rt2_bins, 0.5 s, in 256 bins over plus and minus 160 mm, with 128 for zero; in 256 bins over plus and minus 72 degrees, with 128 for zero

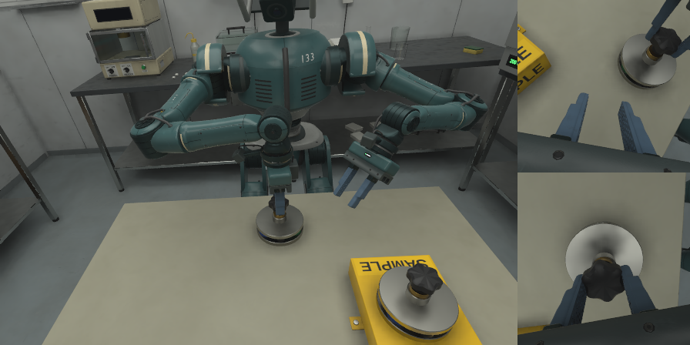R 417 -43 88, 0 -1 -100, -100 -7 0, 42. L 426 115 102, 30 -56 -77, -88 -48 1, 39. Base. Camera 952 -55 552, -82 -5 -57, 0 100 -8

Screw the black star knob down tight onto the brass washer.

0 128 128 128 128 129 147 120 128 128 128 128 128 128 164 128 128 128
